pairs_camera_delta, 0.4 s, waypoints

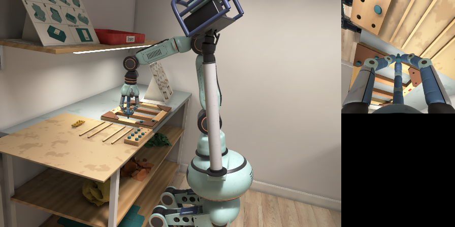R -215 -8 1393, -11 95 30, -95 -18 24, 11, tips 0 -14 147, 14 7 146, -10 6 147. Base. Camera 534, 12 -95 -31

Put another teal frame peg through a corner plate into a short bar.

position x=-69 y=-25 z=+63 rotation rx=+0.4 ry=-0.1 rz=+0.4 grip=-11 thumb thumb_x=+0 thumb_y=+3 thumb_z=-2 index index_x=-4 index_y=-2 index_z=-2 middle middle_x=+3 middle_y=-2 middle_z=-2 | base forward=+0 left=+0 turn_left=+0.0
